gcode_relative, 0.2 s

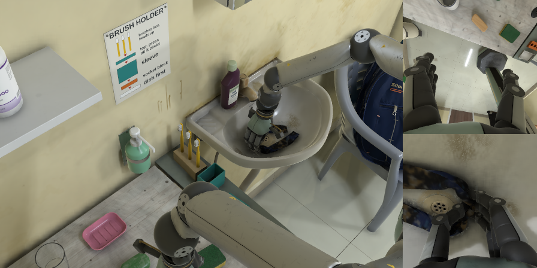R 612 -267 -12, 4 13 -99, 24 96 13, 1, tips 0 -10 146, 23 3 147, 0 9 149, -23 1 147. L 460 447 338, 0 0 -100, 0 -100 0, 126, tips 0 76 145, 23 -74 147, 0 -74 147, -23 -74 147. Base. Camera 233 755 1259, 34 -57 -75, -85 -53 1

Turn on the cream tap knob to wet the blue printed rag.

T1 G91 G1 X0.0 Y0.0 Z0.0 A0.0 B0.0 C0.0 S0.0
T1 M100 (thumb) 0.0 5.4 -2.3
T1 M100 (index) 0.0 -0.9 -1.3
T1 M100 (middle) 0.0 -3.2 -1.7
T1 M100 (ring) 0.0 -2.9 -1.0
